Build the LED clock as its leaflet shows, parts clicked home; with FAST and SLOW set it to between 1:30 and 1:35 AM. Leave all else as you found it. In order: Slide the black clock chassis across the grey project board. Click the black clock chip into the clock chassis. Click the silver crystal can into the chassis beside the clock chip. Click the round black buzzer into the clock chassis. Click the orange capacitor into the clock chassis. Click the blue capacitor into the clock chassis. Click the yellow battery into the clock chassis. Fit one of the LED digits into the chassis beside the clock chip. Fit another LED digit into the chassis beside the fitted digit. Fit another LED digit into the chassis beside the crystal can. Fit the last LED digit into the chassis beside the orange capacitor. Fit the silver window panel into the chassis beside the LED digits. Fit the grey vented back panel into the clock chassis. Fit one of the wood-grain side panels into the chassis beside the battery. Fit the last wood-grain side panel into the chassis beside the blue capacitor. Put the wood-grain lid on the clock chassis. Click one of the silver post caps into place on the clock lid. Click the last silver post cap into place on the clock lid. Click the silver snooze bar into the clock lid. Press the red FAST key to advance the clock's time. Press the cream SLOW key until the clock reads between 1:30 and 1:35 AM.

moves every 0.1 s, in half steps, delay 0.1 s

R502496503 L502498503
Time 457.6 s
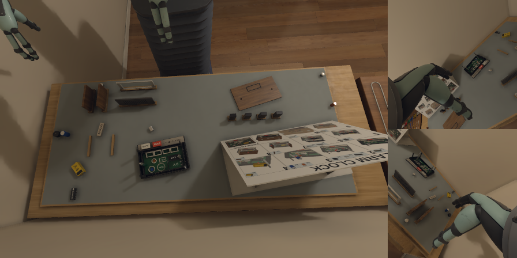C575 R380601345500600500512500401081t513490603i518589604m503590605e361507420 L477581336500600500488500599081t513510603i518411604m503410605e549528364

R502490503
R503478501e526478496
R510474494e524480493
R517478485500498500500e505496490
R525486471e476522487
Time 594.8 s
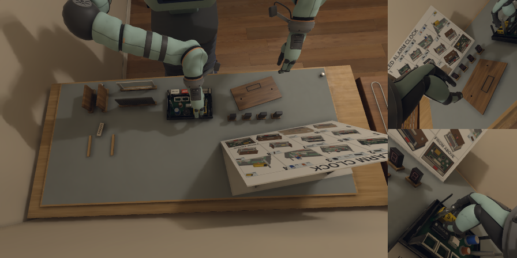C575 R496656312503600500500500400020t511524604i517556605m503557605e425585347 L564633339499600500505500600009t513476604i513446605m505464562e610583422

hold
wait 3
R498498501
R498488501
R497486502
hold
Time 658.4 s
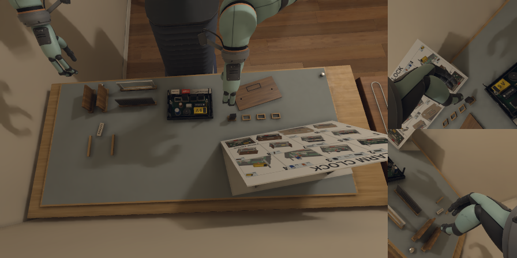C575 R403610331500600500513500401032t513517605i518561606m503562605e350562410 L517622309500600503496497600024t513479604i518442605m504442605e578563372

L527526491497500499500
L524530493
L520534495
L518538496
L515540498498500501500
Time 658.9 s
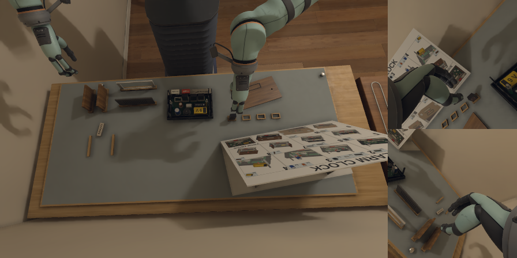C575 R403610331500600500513500401032t513517605i518561606m503562605e350562410 L524631306500600502496498600024t512479604i518442605m504442605e581569373

L512544500
L507546500497502499500
L504546500
L503536501
L502524503
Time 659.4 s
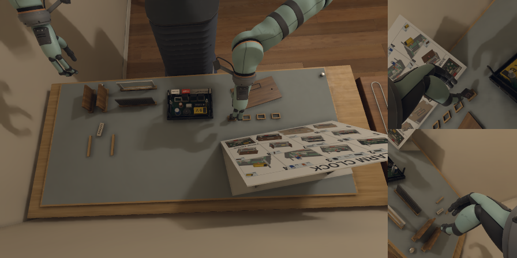C575 R403610331500600500513500401032t513517605i518561606m503562605e350562410 L526644305500600501497499600024t512479604i518442605m504442605e582577372

L502512503
R502496503 L501502502
hold
hold
hold
L500506500498498501500
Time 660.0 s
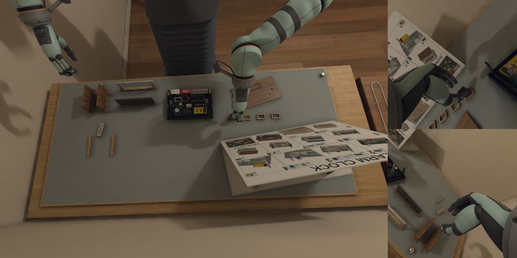C575 R404610332500600500513500401032t513517605i518561606m503562605e350562410 L526647305500600500497500600024t512479604i518442605m504442605e582579372

L499518498
L500522500
L501522502
L501518502
L501514502
